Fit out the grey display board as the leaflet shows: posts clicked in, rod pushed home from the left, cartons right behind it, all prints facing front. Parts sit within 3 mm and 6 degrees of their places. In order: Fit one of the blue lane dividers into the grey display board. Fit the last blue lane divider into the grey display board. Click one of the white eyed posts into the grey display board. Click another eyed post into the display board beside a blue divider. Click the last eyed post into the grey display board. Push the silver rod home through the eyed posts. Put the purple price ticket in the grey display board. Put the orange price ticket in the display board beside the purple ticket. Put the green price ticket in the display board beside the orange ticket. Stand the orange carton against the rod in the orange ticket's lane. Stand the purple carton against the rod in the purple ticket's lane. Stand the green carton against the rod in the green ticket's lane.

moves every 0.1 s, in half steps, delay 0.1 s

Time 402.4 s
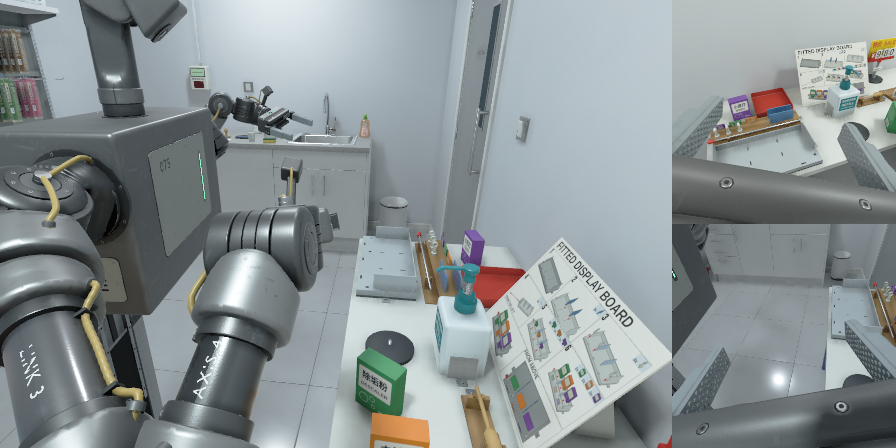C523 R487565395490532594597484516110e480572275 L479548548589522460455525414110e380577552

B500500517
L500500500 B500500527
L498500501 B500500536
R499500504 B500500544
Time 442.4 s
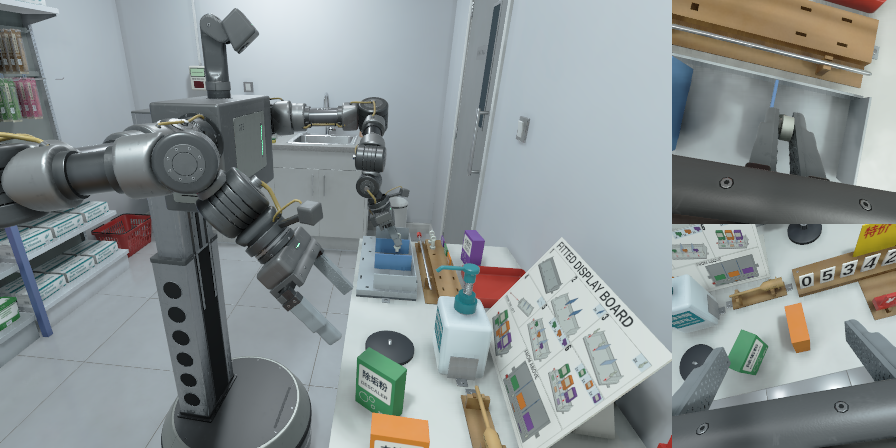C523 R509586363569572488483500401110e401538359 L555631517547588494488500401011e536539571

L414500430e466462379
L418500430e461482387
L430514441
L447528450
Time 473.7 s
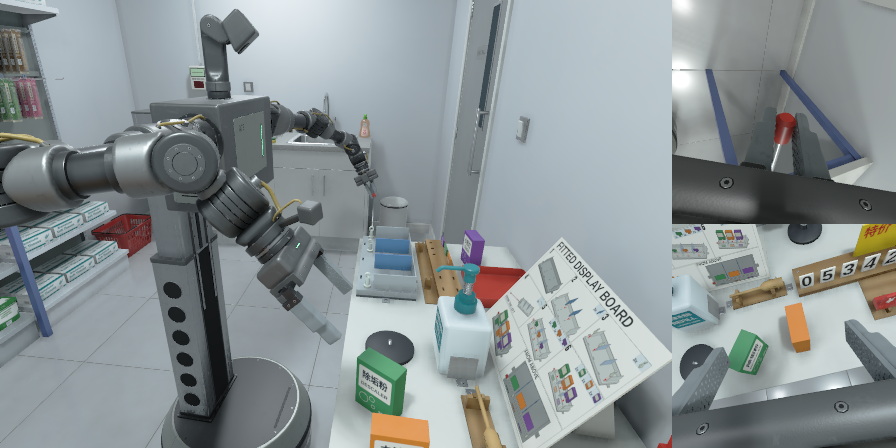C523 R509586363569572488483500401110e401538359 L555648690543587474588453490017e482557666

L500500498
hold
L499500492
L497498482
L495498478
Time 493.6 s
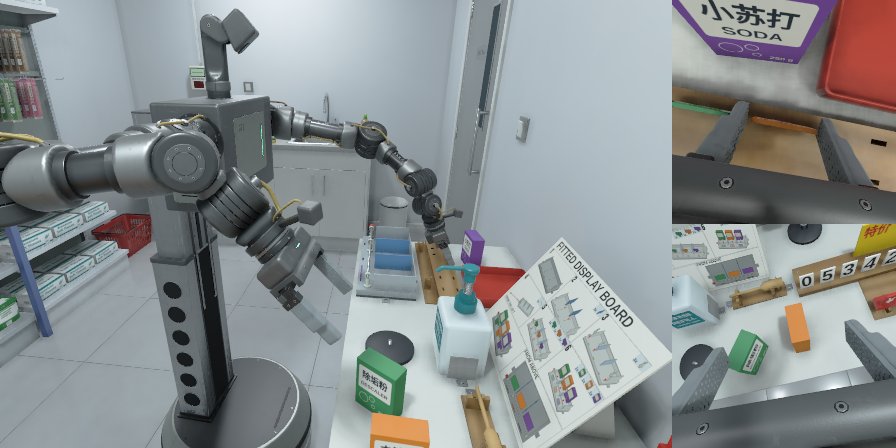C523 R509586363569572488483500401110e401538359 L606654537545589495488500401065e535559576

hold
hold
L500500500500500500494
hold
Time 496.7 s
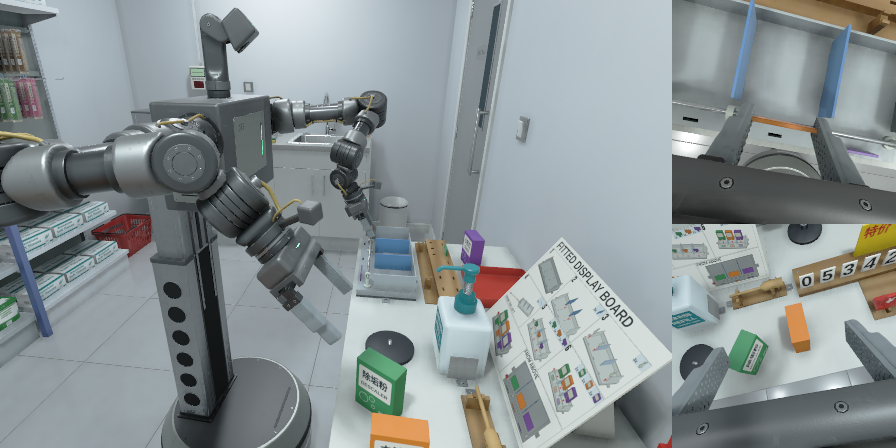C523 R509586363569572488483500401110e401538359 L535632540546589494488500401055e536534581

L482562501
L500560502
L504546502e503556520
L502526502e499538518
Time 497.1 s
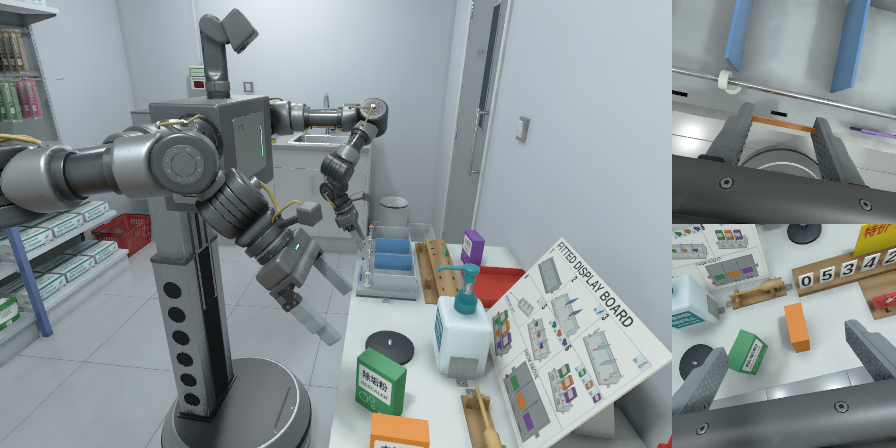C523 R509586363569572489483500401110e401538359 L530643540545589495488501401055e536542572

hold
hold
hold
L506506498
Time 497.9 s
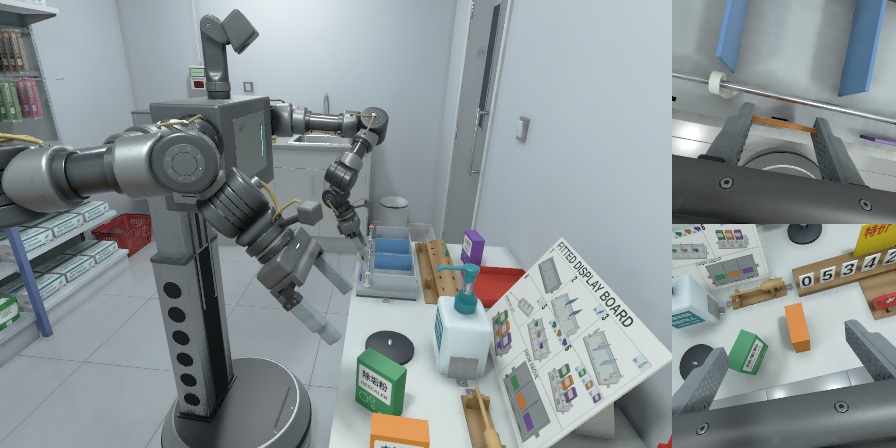C523 R509586363569572488483500401110e401538359 L531648540545589495488501401055e537548576

L500516500
L500518500
L500516500
L500512500
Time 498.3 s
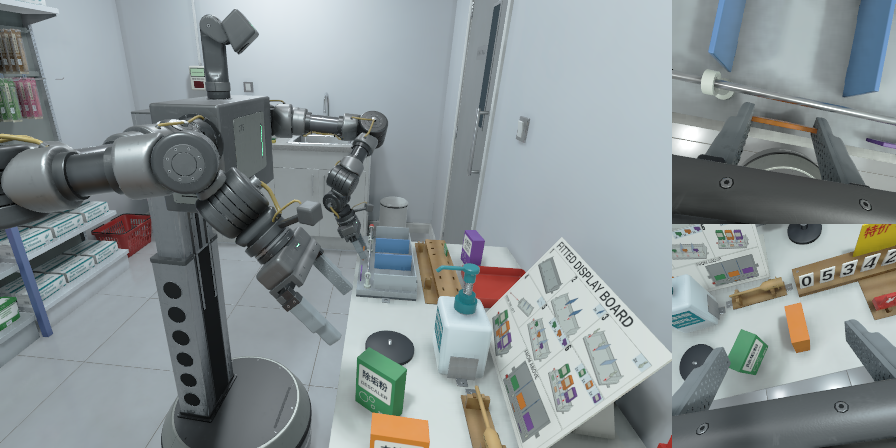C523 R509586363569572489483500401110e401538359 L532652540545589495488501401055e536552577

hold
hold
hold
L500500500498500500510
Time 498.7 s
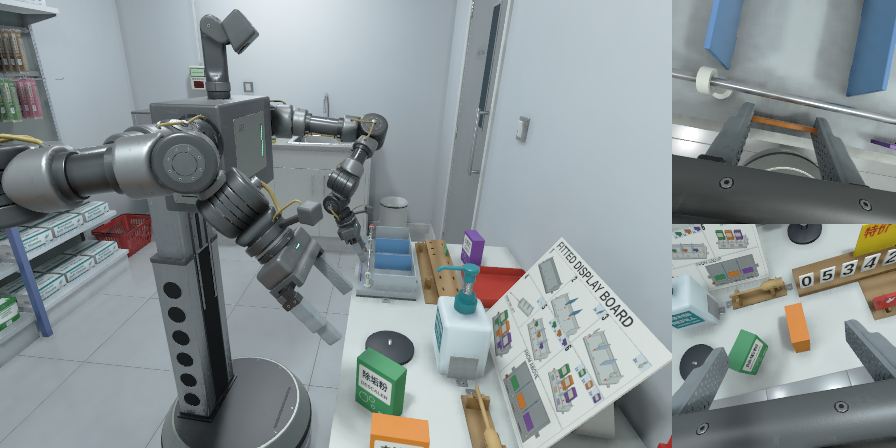C523 R509586363569572489483500401110e401538359 L532653540545589495488500401055e536553578

hold
hold
hold
hold
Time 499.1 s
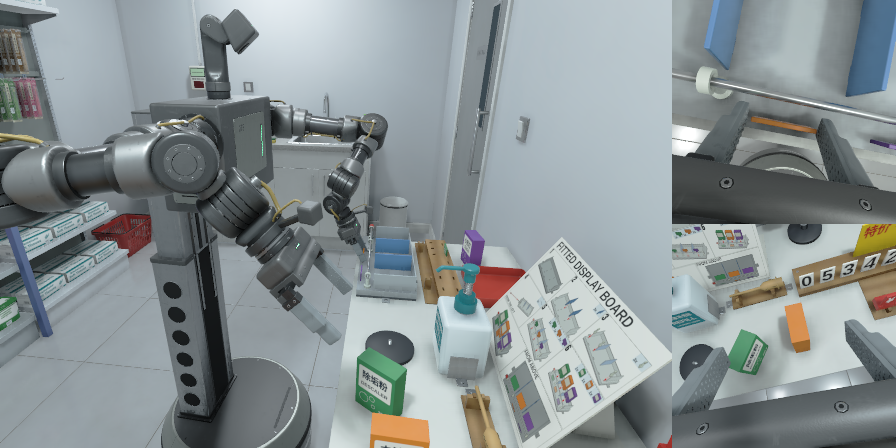C523 R509586363569572488483500401110e401538359 L532653540545589494488500401065e536553578

hold
L492482501
L486462503
L486440501
L492428501
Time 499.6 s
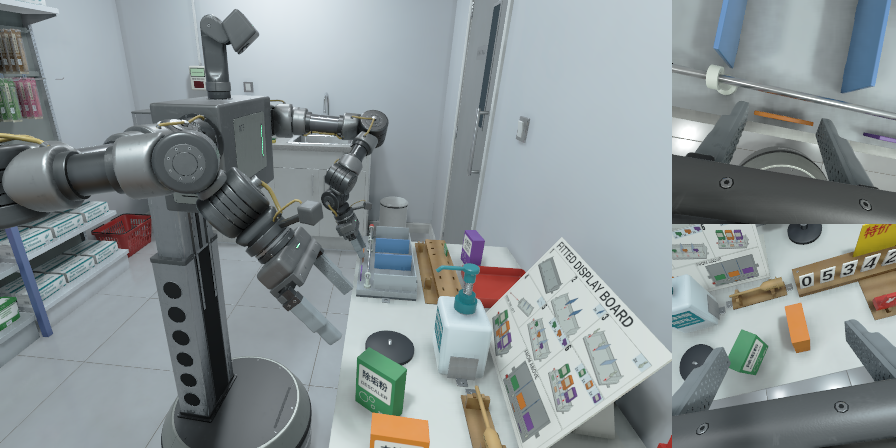C523 R509586363569572488483500401110e401538359 L530648541545589494488499401065e537550577

L516434505
L543452511
L579476519e498470584
L603492523e493486600
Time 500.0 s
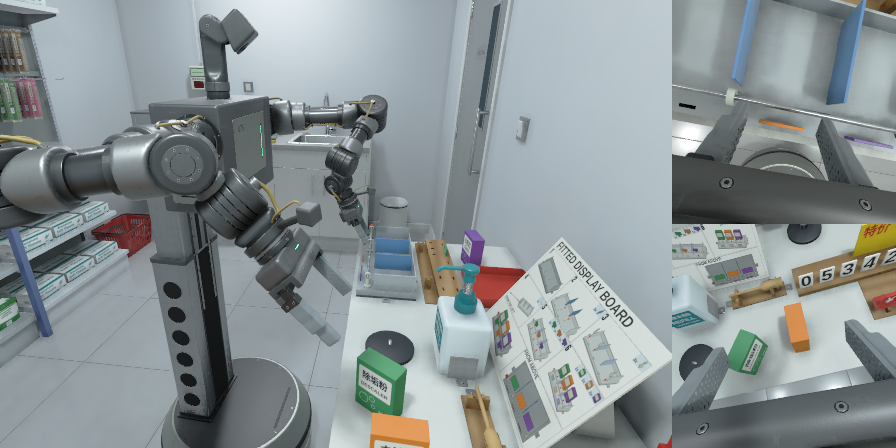C523 R509586363569572489483500401110e401538359 L535636542545589494488500401065e537538580

L615498526500500500500e490498596
L619498524
L617498522
L615500524
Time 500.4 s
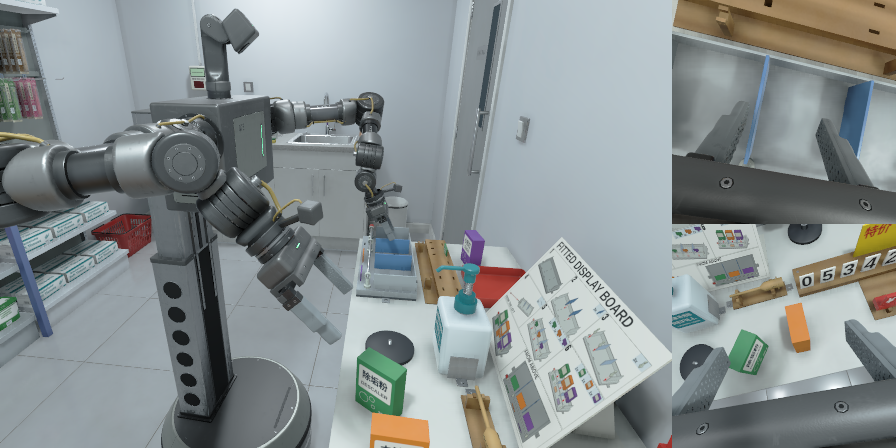C523 R509586363569572488483500401110e401538359 L558636547545589495488500401065e535537598

L617500524
L617502524
L617502524e503508492
L613504524e507512478
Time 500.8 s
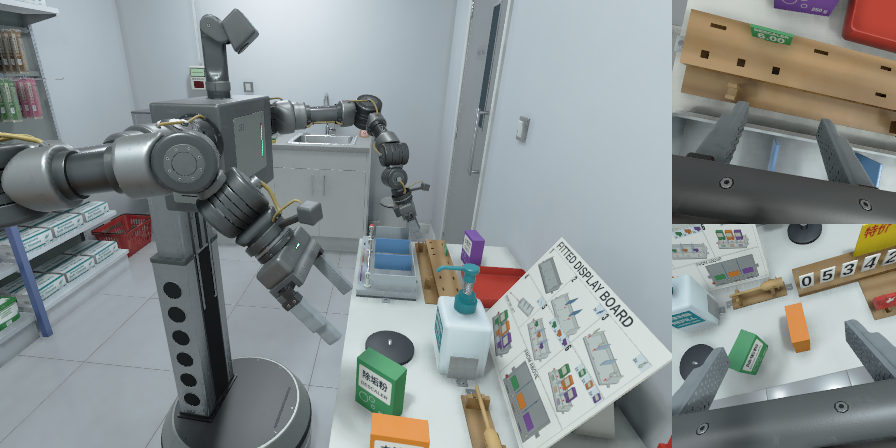C523 R509586363569572488483500401110e401538359 L582636552545589495488500401065e534539604

L605518519e510526467
L591536514
L564546508
L534544502e501550480
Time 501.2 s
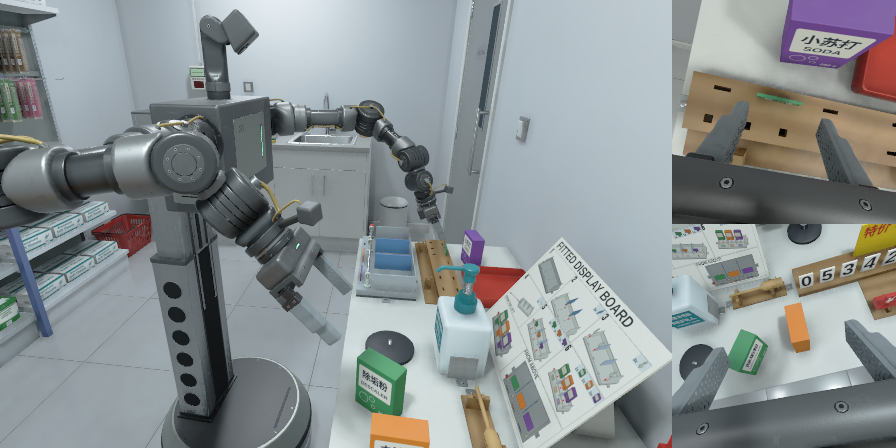C523 R509586363569572488483500401110e401539359 L601639555545589494488500401065e535544598

L510528499e501538492
hold
hold
hold
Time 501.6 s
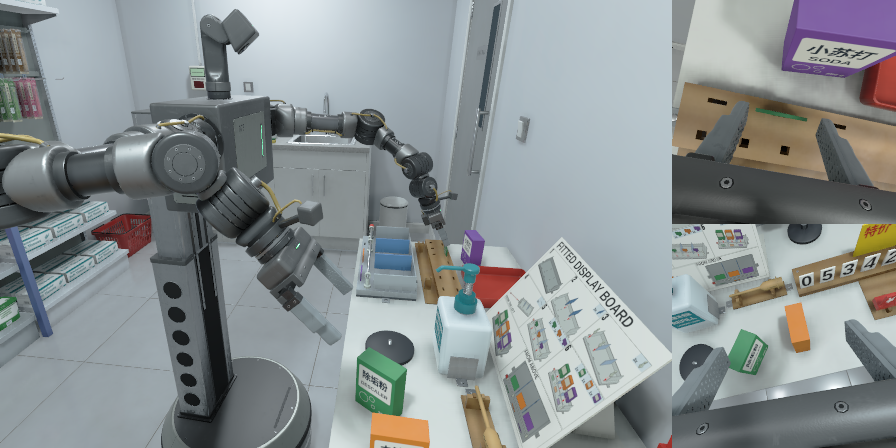C523 R509586363569572488483500401110e401538359 L606645555545589494488500401065e535551596

L506512500
L512522501
L510532501
L508534499
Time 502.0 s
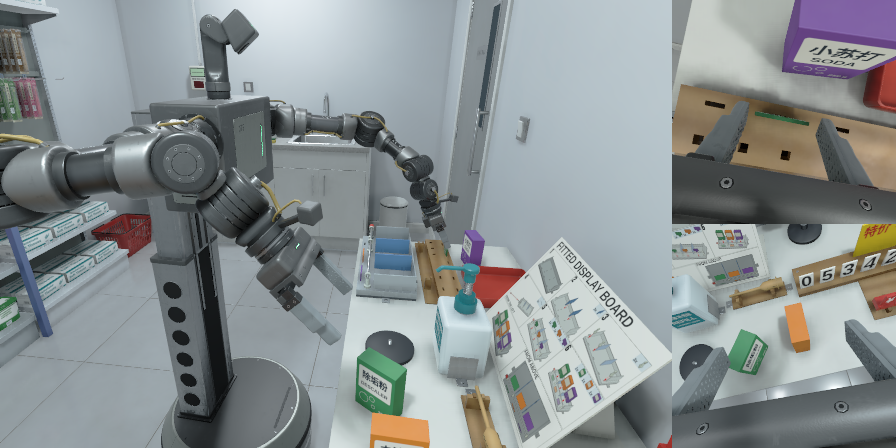C523 R509586363569572488483500401110e401538359 L607648555545589495488500401065e535553594

L504532498
L502526500
L500516502
hold
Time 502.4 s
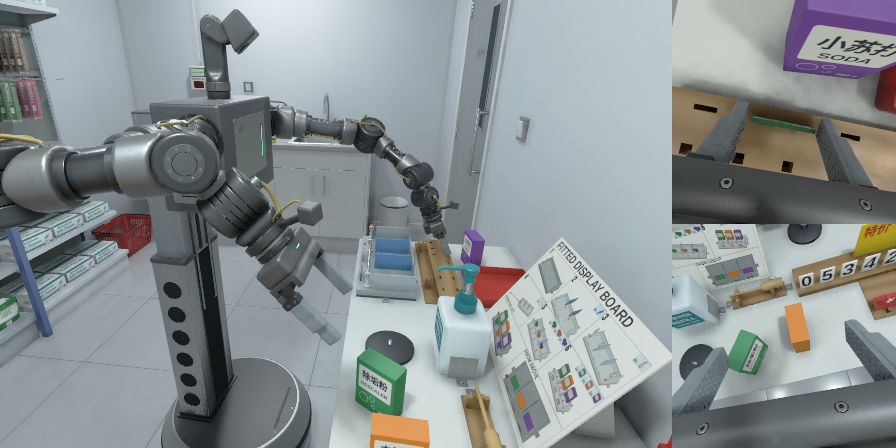C523 R509586363569572488483500401110e401538359 L608654555545589495488500401065e535558592

hold
L500500500500500500494
hold
hold
L498500500500500500494
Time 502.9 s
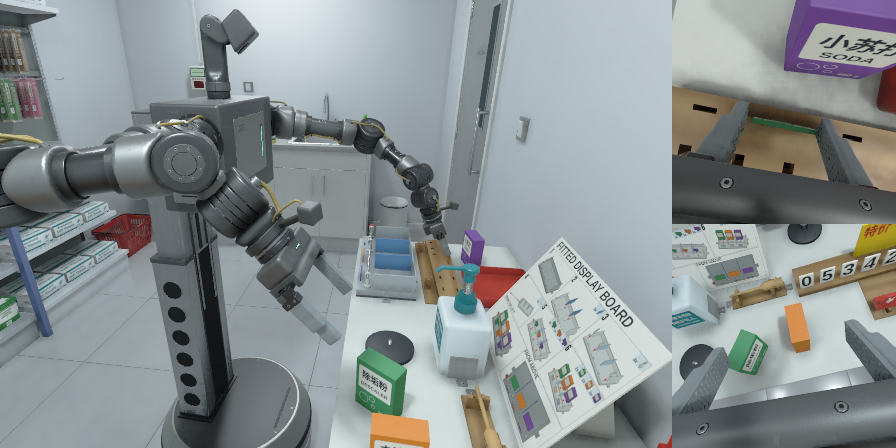C523 R509586363569572488483500401110e401538359 L608654555545589494488500401062e535558591

L498498500500500500494
L500498500500500500494
hold
L500500500500500500494
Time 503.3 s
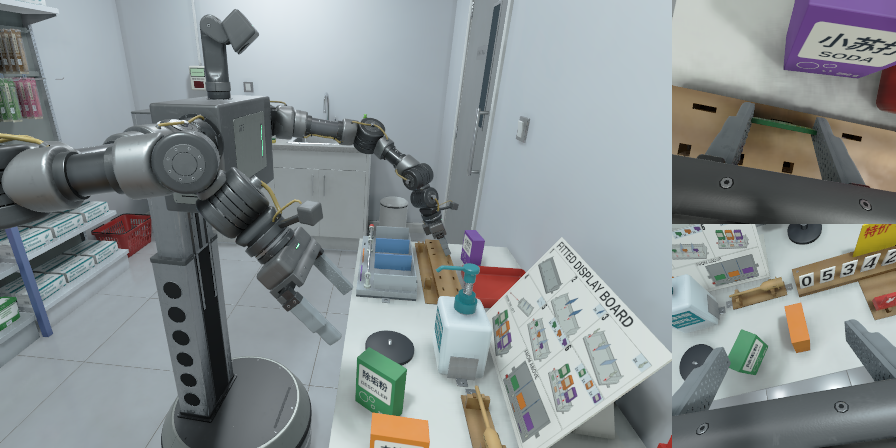C523 R509586363569572488483500401110e401538359 L608654555545589495488500401055e535558591

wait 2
L500484500
L498466500
L500444500
L498432502
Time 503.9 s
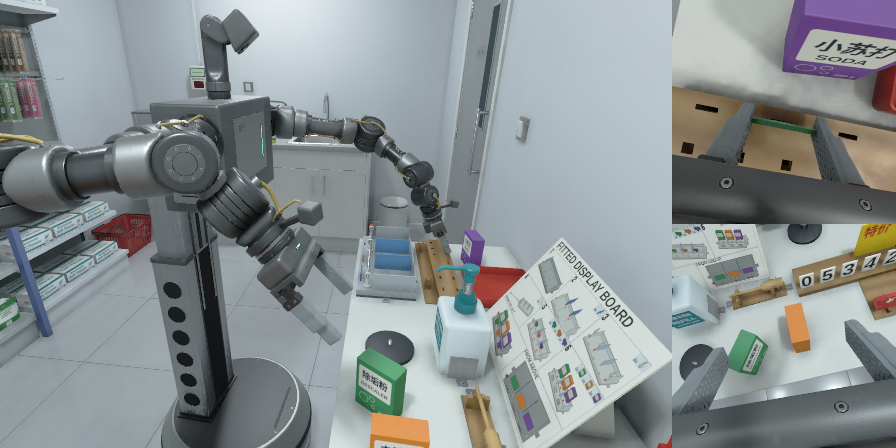C523 R509586363569572488483500401110e401538359 L608651555545589494488500401055e535556592

L492424503
L478426507
L449444511
L423464517e484454561
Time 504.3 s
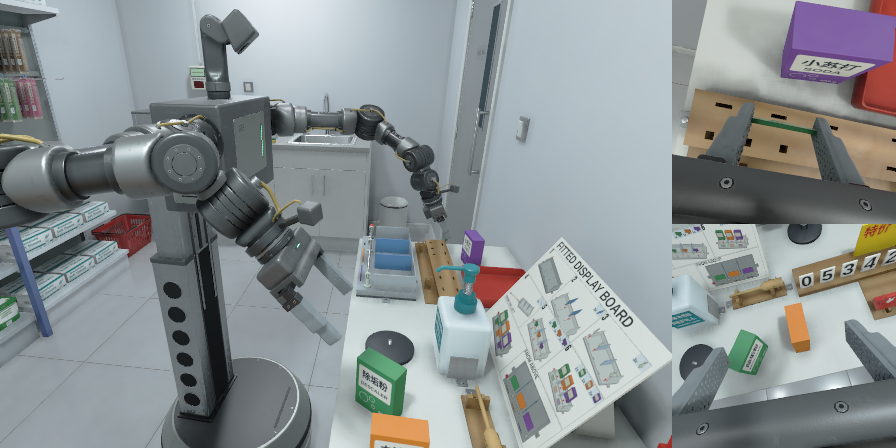C523 R509586363569572489483500401110e401538359 L606637556546589494488500401055e535546598

L402486522
L396494525
L392500525
L390502523
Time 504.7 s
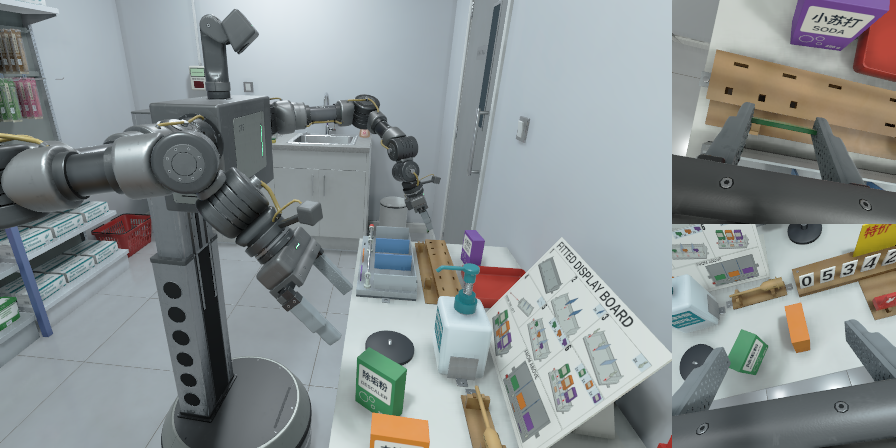C523 R509586363569572489483500401110e401538359 L590632559546589495488500401055e531539611

L390502523
L390502523e484492535
L392502525e488490525
L392502523
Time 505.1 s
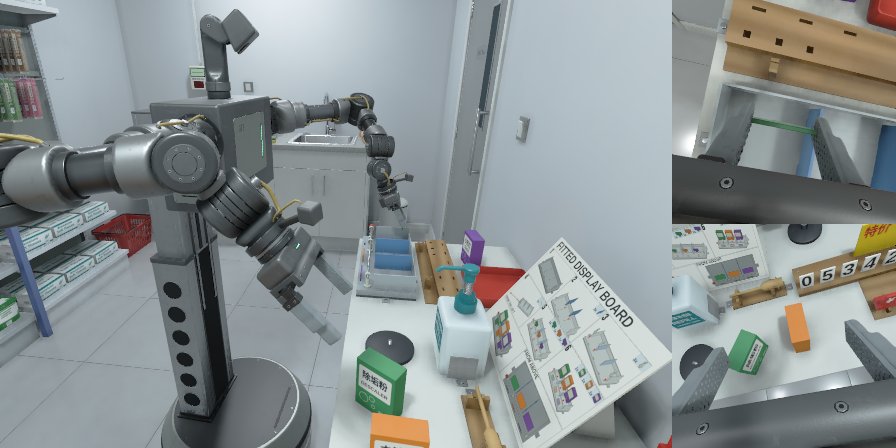C523 R509586363569572489483500401110e401538359 L565631564546589494488500401055e527538621

L390502523
L394504523
L406514522
L427526517
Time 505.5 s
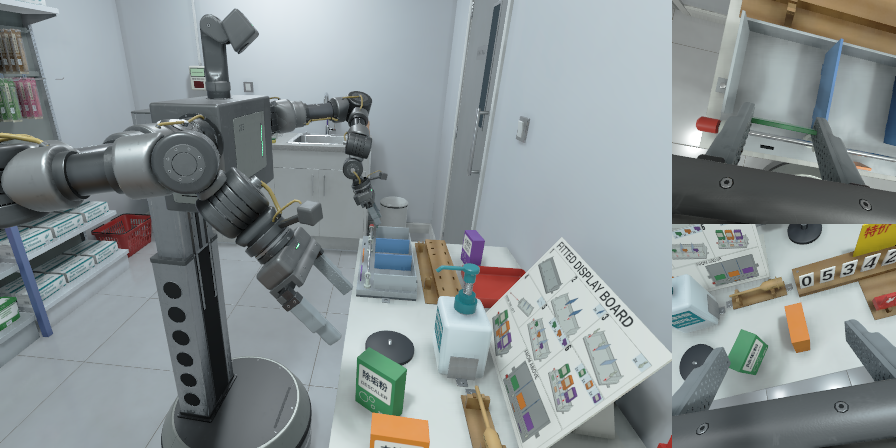C523 R509586363569572489483500401110e401538359 L543632569546589494488500401055e526537625

L457548509
L484562503e493574508
L500560502
L504546502
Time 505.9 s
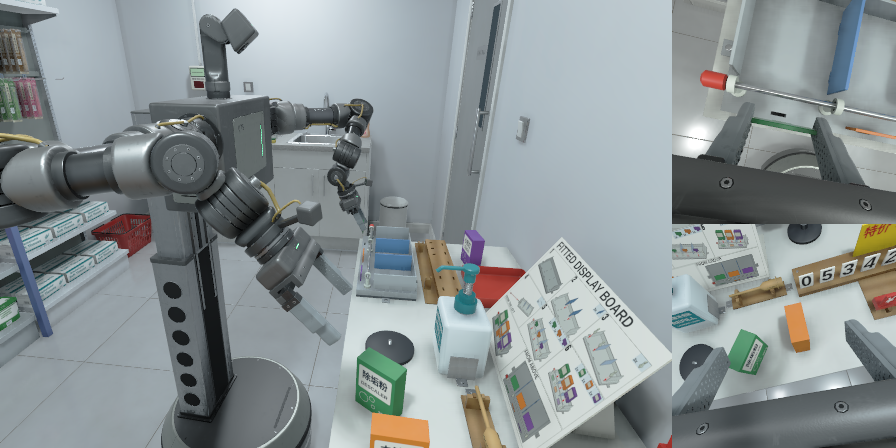C523 R509586363569572489483500401110e401538359 L533638571545589495488500401055e526547624

L502524500
L500508500
hold
hold
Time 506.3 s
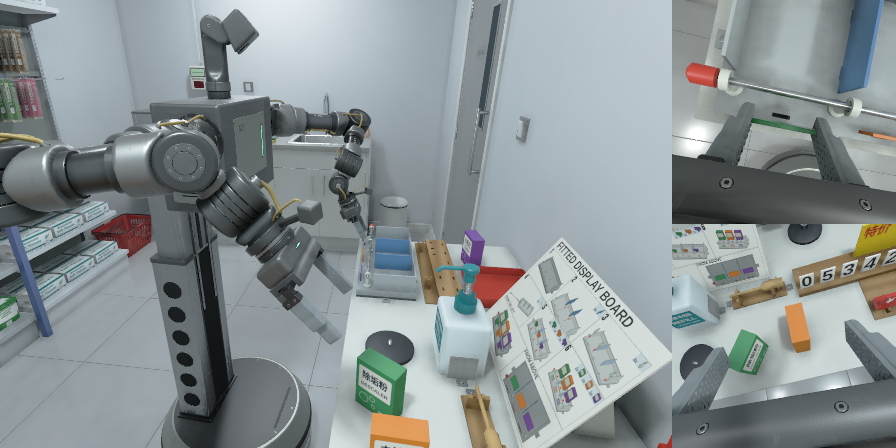C523 R509586363569572488483500401110e401538359 L534646571545589495488500401055e524554626

L504506500
L510512499
L510516499
L508516499
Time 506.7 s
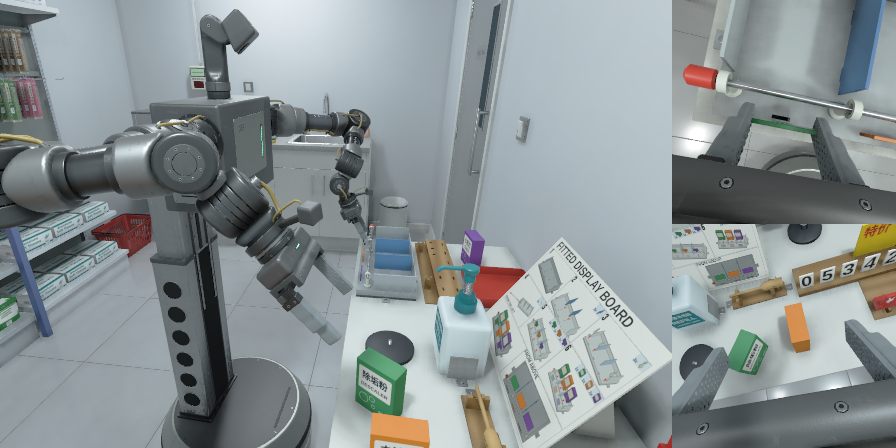C523 R509586363569572488483500401110e401538359 L535647571545589495488500401055e524555627

L504516500
L502516500
L498518500
L500518500
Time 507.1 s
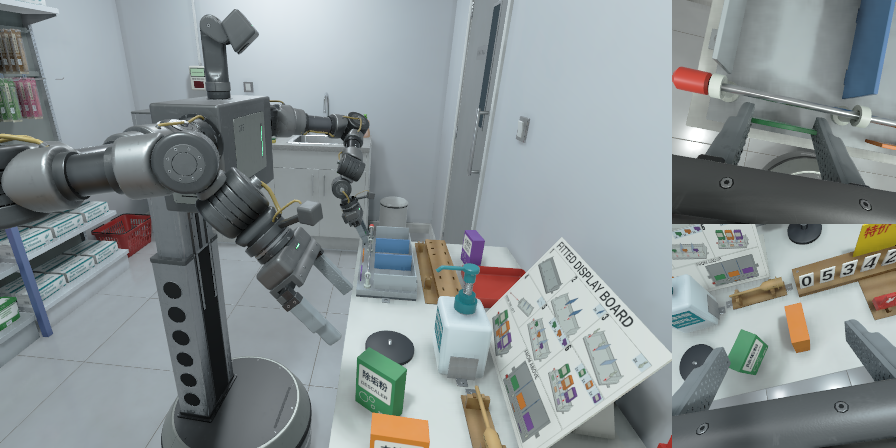C523 R509586363569572489483500401110e401538359 L536651571545589495488500401055e523557628

L500512500
L500504500
hold
hold
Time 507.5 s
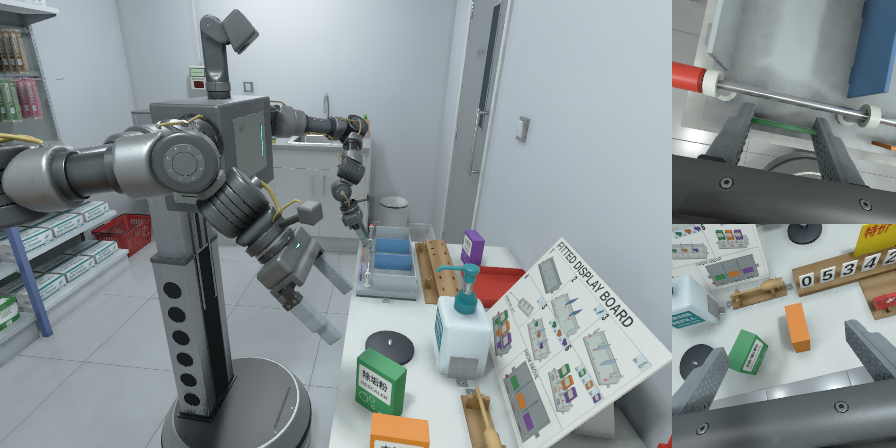C523 R509586363569572488483500401110e401538359 L536653571545589495488500401055e522560629

L500500500500500500510
hold
hold
hold
hold
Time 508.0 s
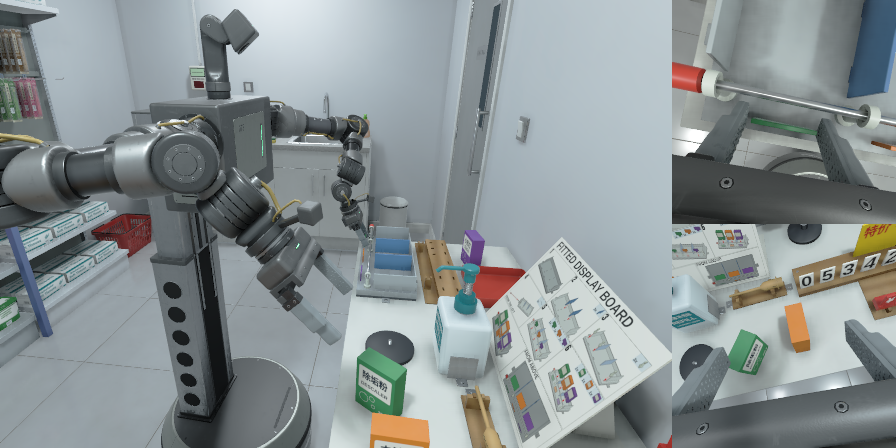C523 R509586363569572488483500401110e401538359 L536653571545589495488500401065e522560628

hold
hold
hold
hold
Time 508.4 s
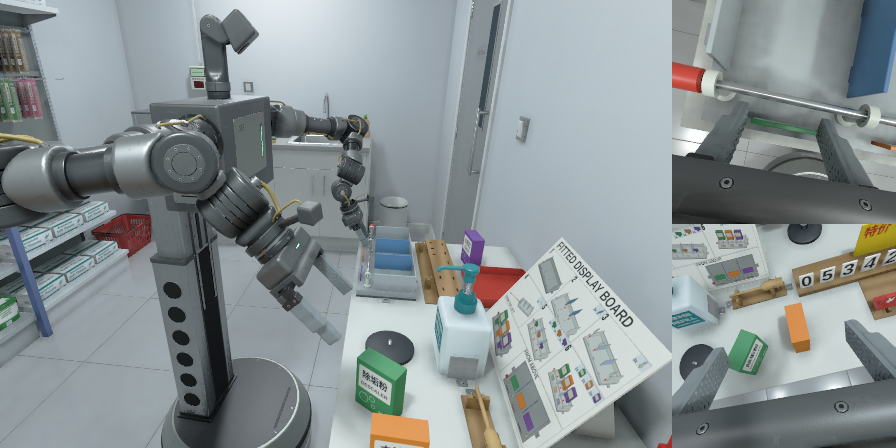C523 R509586363569572488483500401110e401538359 L536653571545589495488500401065e522560628

hold
hold
R506508496500500502460 L492484501
R514516495502500506500 L486462503
R521522491503500510500 L486434501
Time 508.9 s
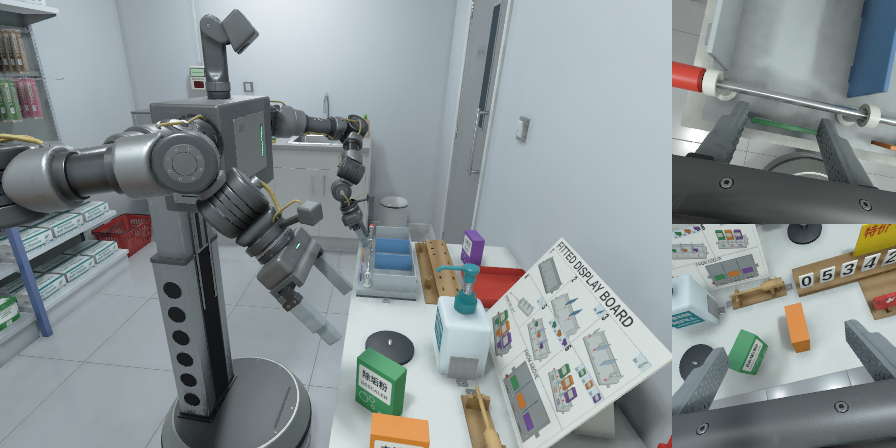C523 R509586363568572488483500401110e402539359 L535652571545589495488500401065e523559628

R523528489503500512500 L492418501e522422473
R533546488503500516500 L502422504
R543562487505500522500 L515434513
R555576488504498528500 L542450529500500496500
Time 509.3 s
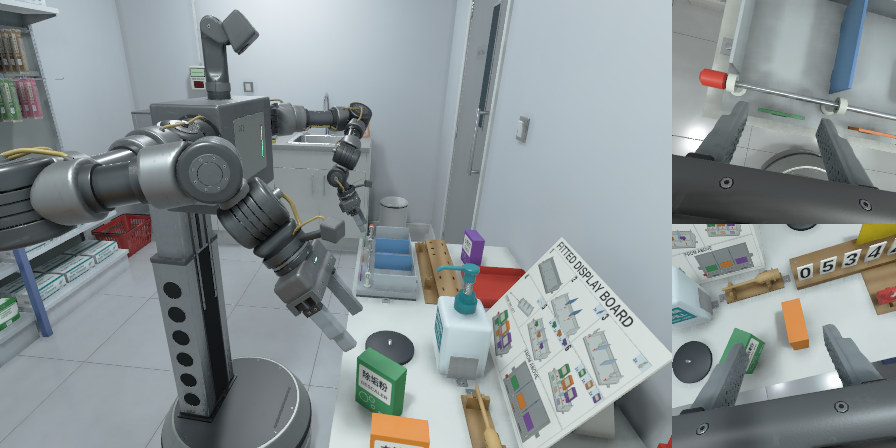C523 R514592361562578490484501401070e411543358 L533638572546589494488500401065e526546625

R559582490504498530500 L567462551499500492500
R557590490504500532500e623540516 L578464569497500490500
R549588489504500532500e621524524 L573458581497502490500
R537580488502500530500e605504525 L560448588497502488500
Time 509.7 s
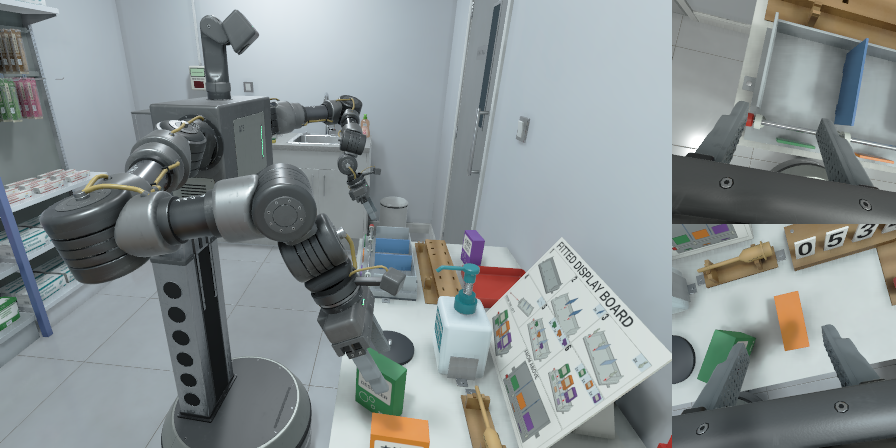C523 R526609358545589494484502401070e435553359 L545629581549587494488500401065e515541641

R525570488500500524500e583500524 L548440591497502488500
R513554489499500516500e553506518 L530432592497502488500
R504538496499500510500e533510512 L516424591497502488500
R500522500e514512507 L502422588499502490500
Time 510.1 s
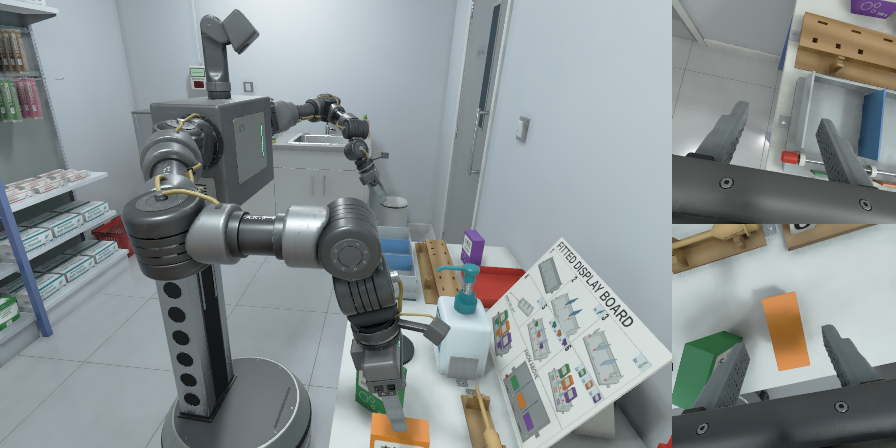C523 R532624356528596496485500401070e452554364 L555617599556582491486498401065e493540660

R500506500500500502500e506506504 L496418588499502490500
Re502502502 L490418588501502490500
L490422586501502490500
L497428582501502490500
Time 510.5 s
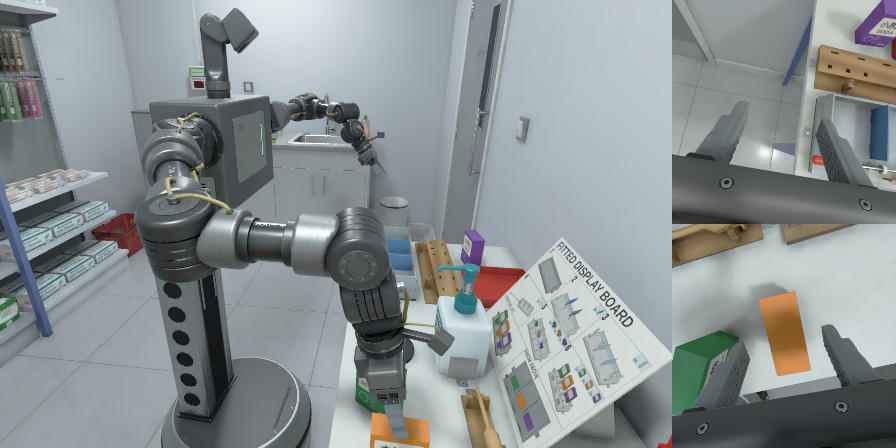C523 R532627356526597496485500401070e455556365 L555600617562578489485498401065e471541671

L501438574501502490500
L506456555501500490500
L508474535501500492500
L507488516500500494500
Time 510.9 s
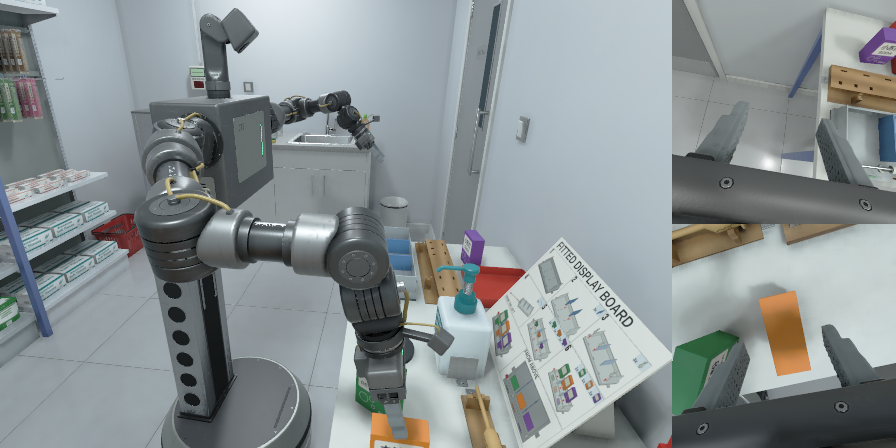C523 R532627356526597496485500401070e455556365 L554588632567574488483500401065e458545674

hold
hold
hold
R500514500500500500497
R502528498
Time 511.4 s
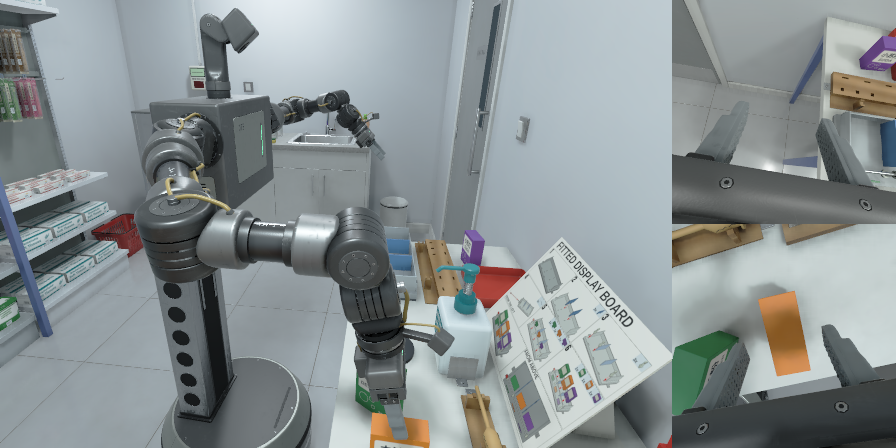C523 R532627356526597496485500401070e455556365 L555586634569572488483500401065e457546674

R504544498
R504552498500500500497
R504550500
R502540500500500500497
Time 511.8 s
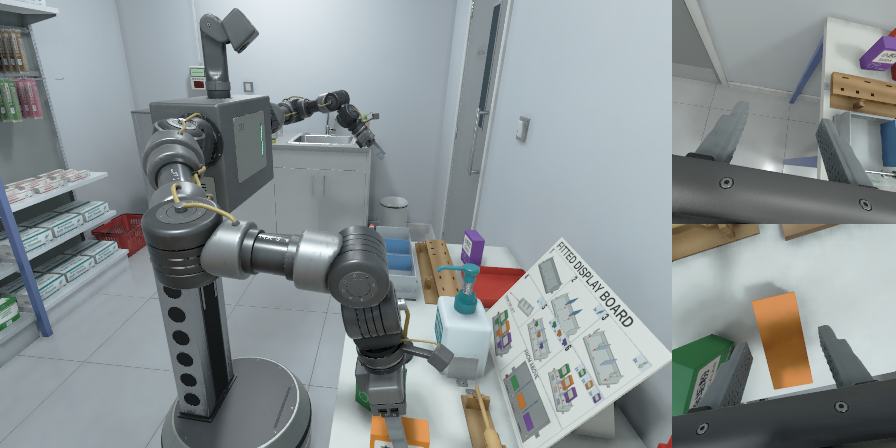C523 R532635356525597496485500401064e456559366 L555586634569572489483500401065e457546674

R502532500 L500498500
R500528500500500498497
R500518500
R500506500500500500497 L500500500
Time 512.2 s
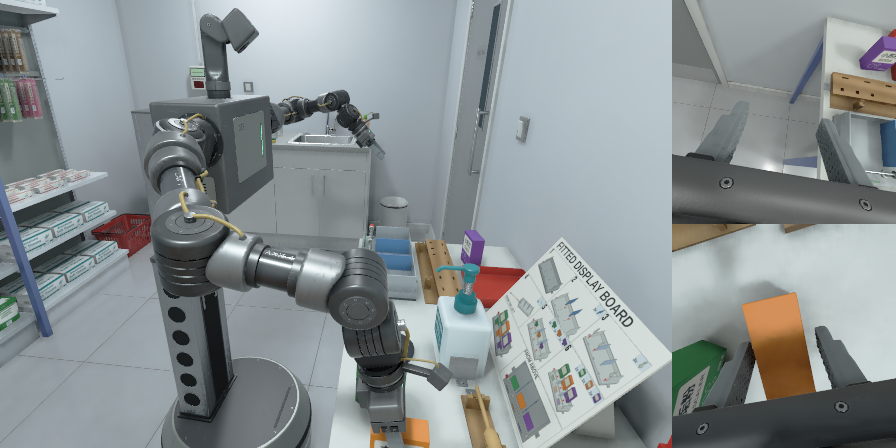C523 R533642356526597496485500401058e456563367 L555586634569572489483500401065e457546674

hold
R500498500500500500497
hold
R500500500500500500497
